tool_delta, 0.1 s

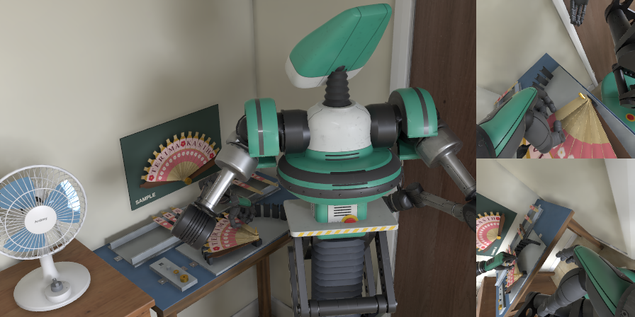R 310 907 1487, -95 23 -20, -5 53 85, 96, tips 15 -12 123, 21 106 124, 4 106 125, -13 107 122, -28 104 102. L -41 973 1548, -1 100 -1, -80 -1 -60, 9, tips 18 -29 107, 18 -62 109, 7 -44 68, -10 -41 61, -21 -41 55. Base. Camera 1015, -2 42 91, 100 6 0

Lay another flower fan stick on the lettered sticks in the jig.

R500500500500500500500i500500500r500500500 L500500502500500500498t500499500i500501500m500500500r500500500l500500500 B500500500
